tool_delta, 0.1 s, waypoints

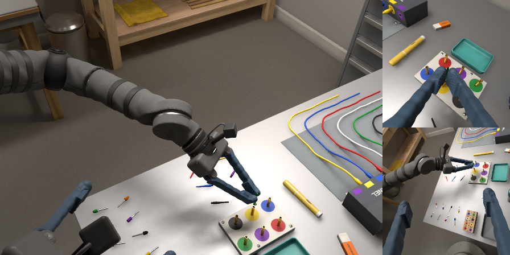R -87 423 243, 29 57 77, 79 31 -53, 124. L 138 713 492, 71 60 -37, -47 1 -88, 2. Camera 798, 0 71 71, 100 0 0

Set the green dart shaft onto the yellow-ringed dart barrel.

L494499502501502502498
